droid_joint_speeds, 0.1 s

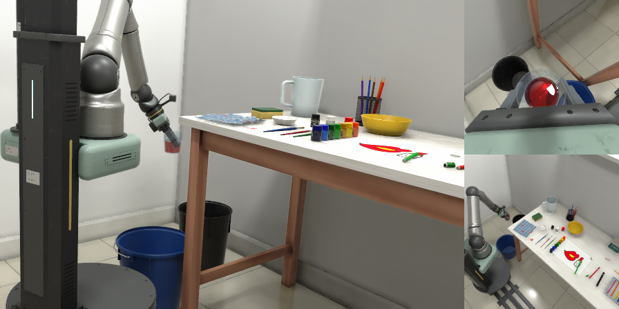R joints -34 48 -13 110 -63 31 -43, 559 82 603, 36 -49 -79, -81 -59 0, 70. Torso joints 315. Base. Camera -1024 -971 974, 87 45 -21, 47 -88 8

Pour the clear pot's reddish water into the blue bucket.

[-0.14, 0.43, 0.01, -0.03, 0.26, 0.07, 0.63, 0.39, 0.000, 0.000, 0.000, 0.00]
